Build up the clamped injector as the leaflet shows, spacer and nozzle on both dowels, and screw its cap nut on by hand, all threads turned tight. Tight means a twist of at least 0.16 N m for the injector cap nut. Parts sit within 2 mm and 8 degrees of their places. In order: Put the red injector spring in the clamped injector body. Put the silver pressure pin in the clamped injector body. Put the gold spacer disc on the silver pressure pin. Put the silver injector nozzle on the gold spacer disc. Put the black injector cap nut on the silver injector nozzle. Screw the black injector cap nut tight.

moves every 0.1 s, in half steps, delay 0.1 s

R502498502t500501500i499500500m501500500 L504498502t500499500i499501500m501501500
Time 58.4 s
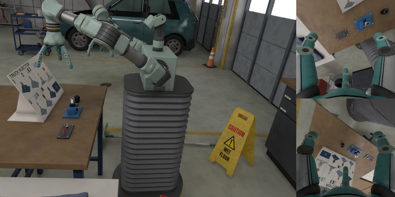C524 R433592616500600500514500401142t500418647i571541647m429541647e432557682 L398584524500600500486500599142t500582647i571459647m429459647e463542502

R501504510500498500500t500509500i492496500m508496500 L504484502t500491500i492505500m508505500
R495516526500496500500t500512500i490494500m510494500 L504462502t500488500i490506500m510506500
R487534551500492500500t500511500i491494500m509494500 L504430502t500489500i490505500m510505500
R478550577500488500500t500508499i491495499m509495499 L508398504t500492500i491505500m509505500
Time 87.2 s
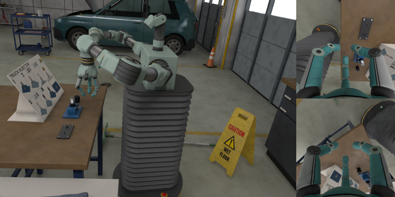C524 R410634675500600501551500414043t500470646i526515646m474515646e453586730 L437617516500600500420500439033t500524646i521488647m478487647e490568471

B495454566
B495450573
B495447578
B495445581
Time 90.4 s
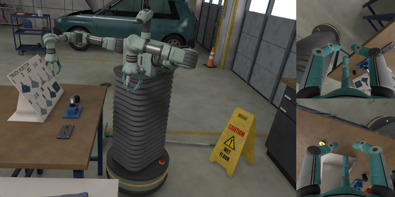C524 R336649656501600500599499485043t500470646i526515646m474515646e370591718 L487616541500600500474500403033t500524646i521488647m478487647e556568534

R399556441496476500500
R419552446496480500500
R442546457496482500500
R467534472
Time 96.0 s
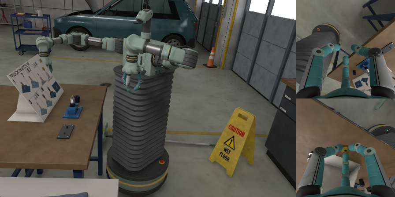C524 R327654654502600497600498504018t500483646i515509646m485508646e369592714 L487616541500600500474500403033t500524646i521488647m478487647e556568534

R642446487504498502500m510494495
R641450471e502478500
R636452457504498502500
R629458437504496502500
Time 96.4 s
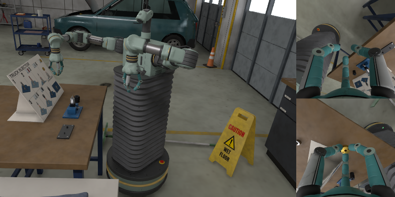C524 R347646654501600498600499504018t500483646i515509646m485508646e372590722 L487616541500600500474500403033t500524646i521488647m478487647e556568534

R620462420504494500500
R607470402502488500500
R594476389500484498500
R584480380500482498500
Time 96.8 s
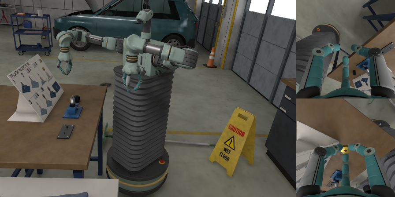C524 R368639643500600500600500507018t500483646i515509646m485508646e369586713 L487616541500600500474500403033t500524646i521488647m478487647e556568534

R576484372498480498500
R567488368498482498500
R561490365498482498500
R555492363498482498500
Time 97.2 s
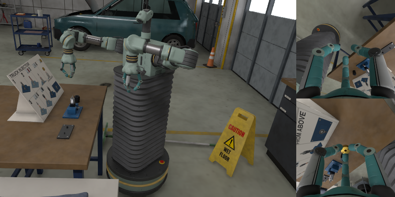C524 R380637623500600500599500517018t500483646i515509646m485508646e367584693 L487616540500600500474500403033t500524646i521488647m478487647e556568534

R553494361498480498500
R551494361498480498500
R551494361498480498500
R549494361498480498500
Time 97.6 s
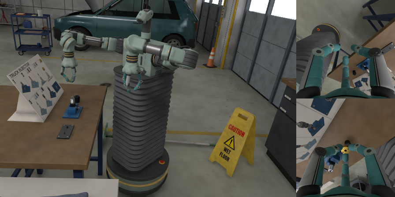C524 R388636602502600500596499527018t500483646i515509646m485508646e370582670 L487616540500600500474500403033t500524646i521488647m478487647e556568534

R549494363498480498500
R549494363496480498500
R547494369496480500500
R542494384496482500500
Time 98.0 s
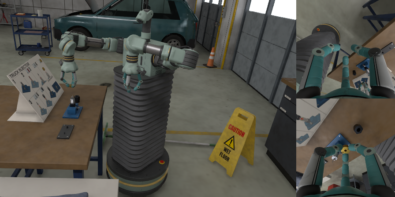C524 R395636580503600500593497537018t500483646i515509646m485508646e378581649 L487616540500600500474500403033t500524646i521488647m478487647e556568534

R535494406498486500500
R525496435498490500500
R516496459
R507496480
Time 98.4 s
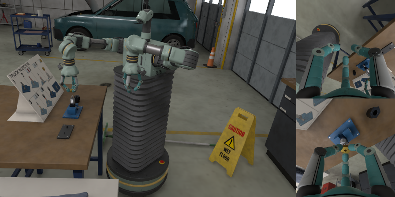C524 R400635565503600499590497544018t500483646i515509646m485508646e389580634 L487616540500600500474500403033t500524646i521488647m478487647e556568534

hold
hold
hold
hold
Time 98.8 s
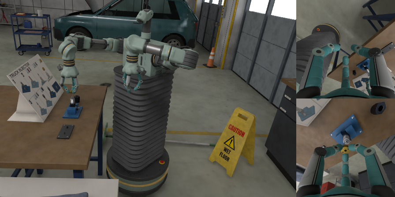C524 R402635560503600499589498546018t500483646i515509646m485508646e391580631 L487616540500600500474500403033t500524646i521488647m478487647e556568534

hold
hold
R500498506
R498498506
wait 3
Rt500509496i489493494m509494495
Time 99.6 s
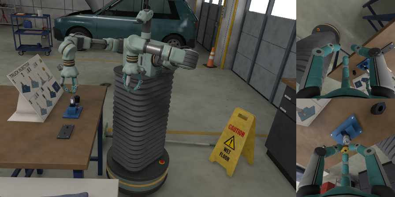C524 R402635560503600499589498546018t500483646i515509646m485508646e391580632 L487616540500600500474500403033t500524646i521488647m478487647e556568534

hold
hold
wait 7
R502500506500500502500
R502504508
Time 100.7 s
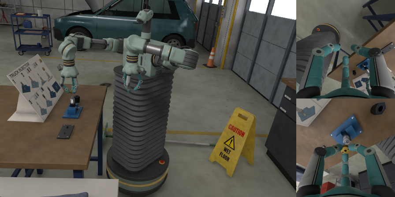C524 R402635561503600499589498546018t500483646i515508646m484508646e391580632 L487616540500600500474500403033t500524646i521488647m478487647e556568534

R502508508
R502510508500500502500
R500512508
R500512506
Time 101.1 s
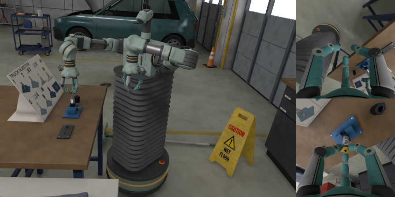C524 R402637561502600499589498546018t500483646i515508646m484508646e390581632 L487616540500600500474500403033t500524646i521488647m478487647e556568534

R500510504
R500510504
R500508504
R500508504
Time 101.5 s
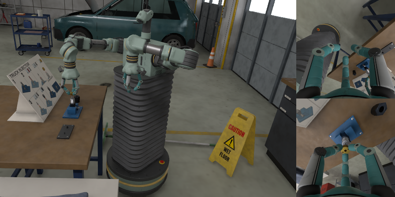C524 R402638561502600499589499546018t500483646i515508646m484508646e390582632 L487616540500600500474500403033t500524646i521488647m478487647e556568534

R500508504
R500506504
R500506504
R500504504
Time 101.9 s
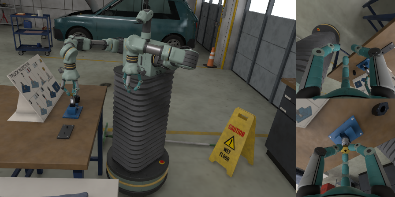C524 R402640561502600499589499546018t500483646i515508646m484508646e390583632 L487616540500600500474500403033t500524646i521488647m478487647e556568534

R500506504
R500508504
R500510504
R500512504
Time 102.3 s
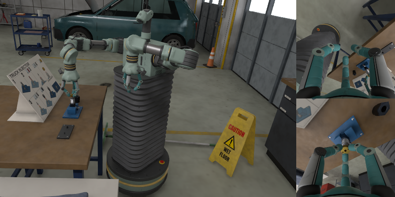C524 R402641561502600499589499546018t500483646i515508646m484508646e390584632 L487616540500600500474500403033t500524646i521488647m478487647e556568534

R500512504
R500512504
R500510504
R500510502
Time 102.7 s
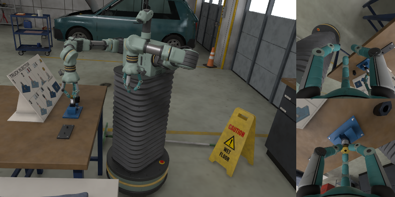C524 R402644561502600499589499546018t500483646i515508646m484508646e389585632 L487616540500600500474500403033t500524646i521488647m478487647e556568534

hold
hold
hold
Rt500506498i493496497m506497498
R500498504t500501499i498499499m502499499
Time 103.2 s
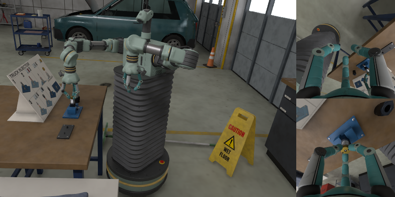C524 R402645561502600499589499546018t500483646i515508646m485508646e389586632 L487616540500600500474500403033t500524646i521488647m478487647e556568534

R500492504t500499500i501500500m499500500
R500482504t500497500i502501500m498501500
R499464510t500497500i503502500m497502500
R493446520500502500500t500495500i505503500m495503500
R481438553500510500500t500491500i509505500m492505500
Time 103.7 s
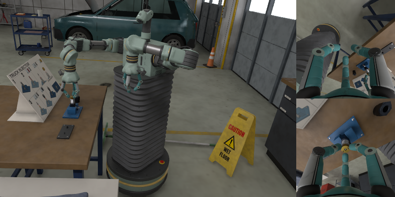C524 R402642562502600499589499546025t500479646i517510647m482510646e389585632 L487616540500600500474500403033t500524646i521488647m478487647e556568534

R466440586500520500500t500492500
R452456617500526500500
R445476635500528500500m498502500
R441492643502530500500t500499500
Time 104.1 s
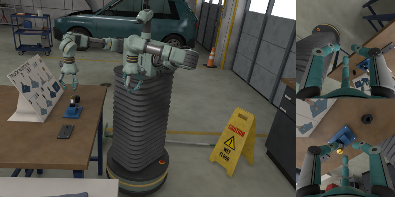C524 R397634574501600499593499537042t500471647i525514647m475514646e383579642 L487616540500600500474500403033t500524646i521488647m478487647e556568534

R441502645502532500500
R441506647502534500500
R441506647502534500500
R441508647502534500500
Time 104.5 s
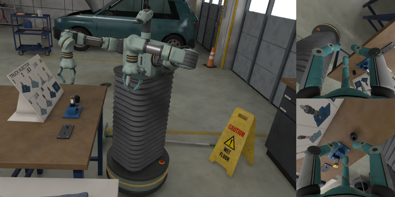C524 R389634593501600499597499523043t500470647i526515647m474515646e373580663 L487616540500600500474500403033t500524646i521488647m478487647e556568534

R441508647502532500500
R441508647502530500500
R441508645502530500500
R441508645502528500500
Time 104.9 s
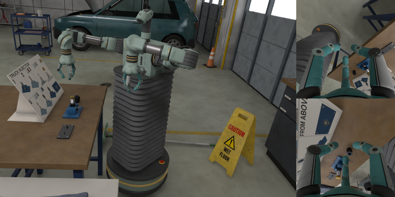C524 R378636618501600499600499504043t500470647i526515647m474515646e368582685 L487616540500600500474500403033t500524646i521488647m478487647e556568534

R443508645502526500500
R443508645502526500500
R443508643502524502500
R445506637502524502500
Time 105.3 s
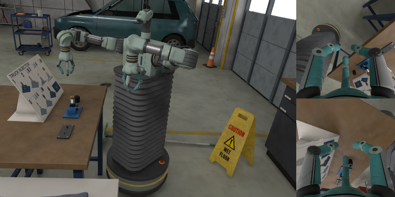C524 R369638640501600499599499490043t500470647i526515647m474515646e368585708 L487616540500600500474500403033t500524646i521488647m478487647e556568534

R450506627502520502500
R461504600502516500500
R474502571502512500500
R486500541
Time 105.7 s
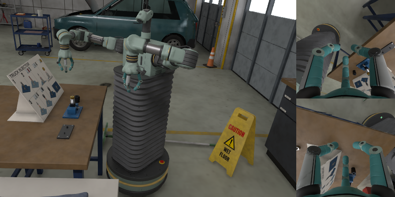C524 R361639659500600500598500479043t500470647i526515647m474515646e374588726 L487616541500600500474500403033t500524646i521488647m478487647e556568534

hold
hold
hold
hold
hold
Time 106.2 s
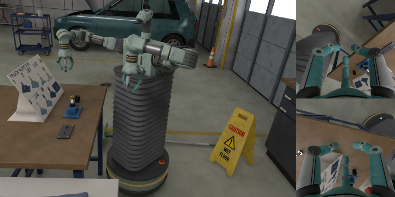C524 R360639662500600500597500477043t500470647i526515647m474515646e375589730 L487616540500600500474500403033t500524646i521488647m478487647e556568534

hold
hold
R504496498
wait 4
R483500513500496500500
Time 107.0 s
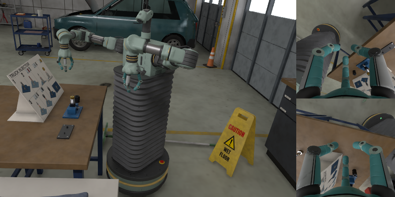C524 R360639662500600501597500477043t500470647i526515647m474515646e375589730 L487616541500600500474500403033t500524646i521488647m478487647e556568534

R461504524500490500500
R432508544500482500500
R409510561500476500500
R396512577500470500500
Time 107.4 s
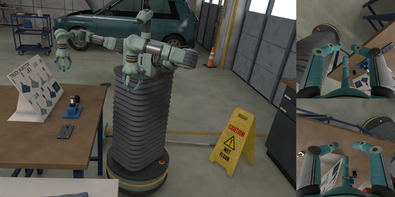C524 R354640666501600501598500482043t500470647i526515647m474515646e376590731 L487616540500600500474500403033t500524646i521488647m478487647e556568534

R390514590500468502500
R395516599500464502500
R399516607500464502500
R410516615500462502500
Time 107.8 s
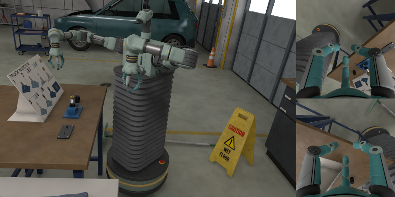C524 R339642677501600500600499497043t500470647i526515647m474515646e378591735 L487616541500600500474500403033t500524646i521488647m478487647e556568534

R418516622500462502500
R430516628500460502500
R439516633500460502500
R451516639500460502500
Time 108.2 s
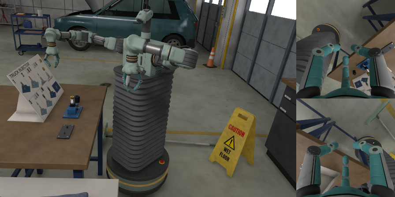C524 R324646697501600500598499520043t500470647i526515647m474515646e380593739 L487616541500600500474500403033t500524646i521488647m478487647e556568534

R461514640502462502500
R473514636502464500500
R482510623502468500500
R491508599500476500500
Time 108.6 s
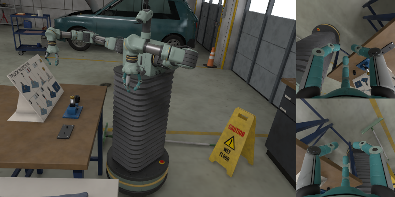C524 R318648716500600500593500537043t500470647i526515647m474515646e383594744 L487616541500600500474500403033t500524646i521488647m478487647e556568534

R498504570500482502500
hold
R503498520
hold
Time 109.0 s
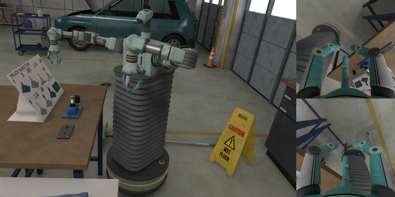C524 R317650729500600500588500547043t500470647i526515647m474515646e385595747 L487616541500600500474500403033t500524646i521488647m478487647e556568534

hold
hold
hold
B498498506
B493495517
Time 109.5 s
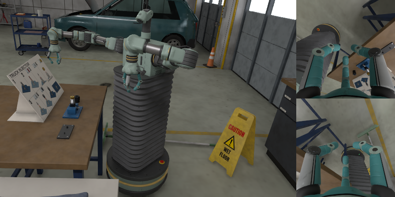C524 R317650730500600500588500548043t500470647i526515647m474515646e385595747 L487616541500600500474500403033t500524646i521488647m478487647e556568534

B488491530
B483487541
B479483551
B476480560
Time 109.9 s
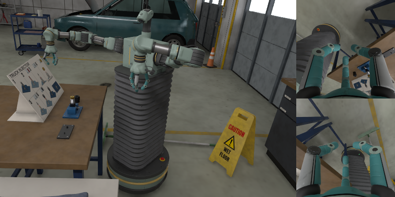C524 R312650721500600500584500554043t500470647i526515647m474515646e380595744 L497616545500600500482500402033t500524646i521488647m478487647e566568544

B474478568
B471476575
B469474579
B469473581
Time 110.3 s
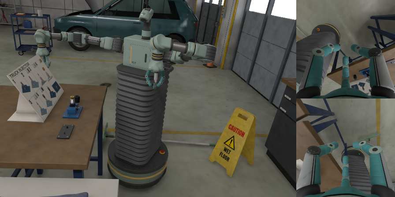C524 R305650697500600500572500569043t500470647i526515647m474515646e366595732 L519616560500600500501500400033t500524646i521488647m478487647e588568572

B469474581
B469474580
B471475576
B473477570
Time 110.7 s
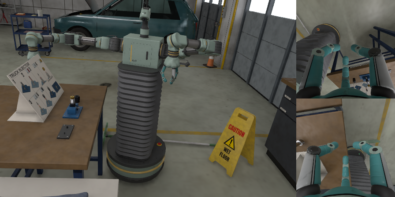C524 R303650663500600500552500586043t500470647i526515647m474515646e354595715 L545616586500600500527500404033t500524646i521488647m478487647e606568611

B476480562
B479483553
B483487542
B488491531
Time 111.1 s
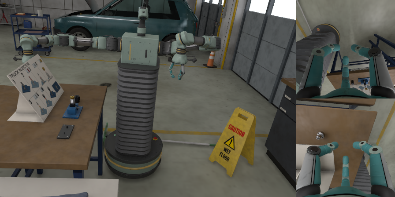C524 R305650641500600500536500593043t500470647i526515647m474515646e347595699 L558616607500600500543500410033t500524646i521488647m478487647e614568644

B493495519
hold
hold
hold
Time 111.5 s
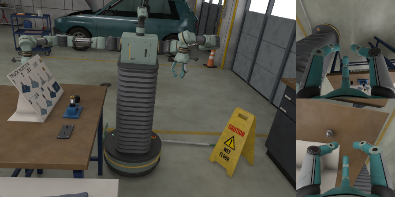C524 R307650634500600500532500595043t500470647i526515647m474515646e346595694 L561616612500600500547500412033t500524646i521488647m478487647e616568655

hold
hold
R500500492496486500500
R497504478492470500500
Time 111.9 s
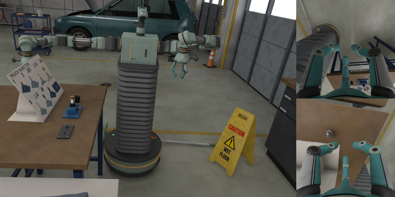C524 R307650634500600500532500595043t500470647i526515647m474515646e346595694 L561616612500600500547500412033t500524646i521488647m478487647e616568655

R494510460488452501500
R491514448486440503500
R491518444486440503500
R489522446486446503500
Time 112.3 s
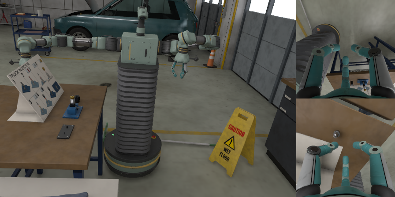C524 R306652628500600494508506600043t500470647i526515647m474515646e346595691 L561616612500600500547500412033t500524646i521488647m478487647e616568655

R492522454490464501500
R494520464
R497514476
R499508484
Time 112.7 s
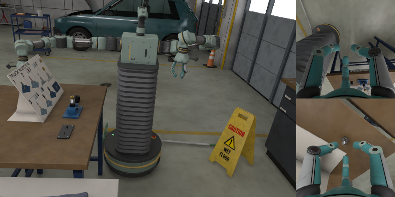C524 R304656621502599490489510599043t500470647i526515647m474515646e347595683 L561616612500600500547500412033t500524646i521488647m478487647e616568655

hold
hold
hold
hold
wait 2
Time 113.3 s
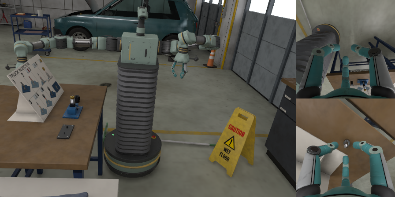C524 R304657619501599489488511599043t500470647i526515647m474515646e348595680 L561616612500600500547500412033t500524646i521488647m478487647e616568655

hold
R504496502
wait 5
R502496502
hold
hold
R502506502t500504500i496498500m503498500
R502520504t500505500m504498500
R500534504i496498500m504498500
R500542504t500503499i496498499m504498499
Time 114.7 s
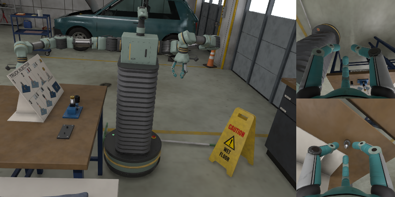C524 R304658619501599489488511599038t500473647i523513647m476514646e348595680 L561616612500600500547500412033t500524646i521488647m478487647e616568655

R502542502t500501500i499499500m501499500
R502540502t500503499i496498499m503498499
R502530502t500499500i501500500m499500500
R502522502t500500501
